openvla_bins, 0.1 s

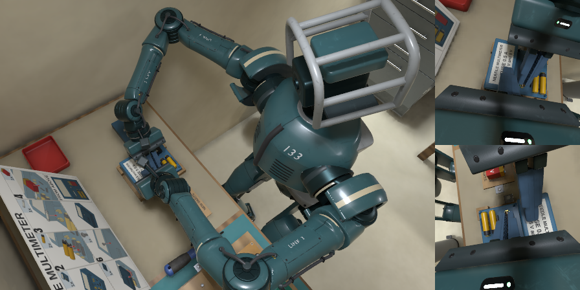R -190 73 1018, 30 82 49, -77 51 -39, 5. L -219 88 987, -53 -13 84, 76 -50 41, 0. Base. Camera 970, 10 -52 -85

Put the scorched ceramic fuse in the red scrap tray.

128 127 127 128 128 128 0 128 128 128 128 128 128 1 128 128 128
